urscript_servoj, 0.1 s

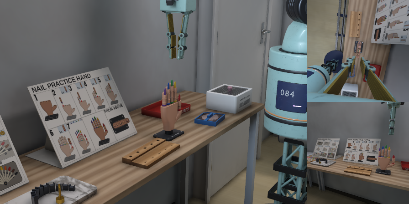R joints 51 24 135 0 21 -51, 359 -400 337, 0 -1 -100, 1 -100 1, 22. Torso joints 251. Camera 1794 505 623, -78 -55 -28, -58 82 0
servoj([0.8818, 0.4124, 2.3551, -0.0037, 0.3655, -0.8883])
rq_move(223)
set_torso([0.251])

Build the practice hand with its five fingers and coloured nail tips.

servoj([0.8821, 0.4021, 2.3446, -0.0028, 0.3934, -0.8889])
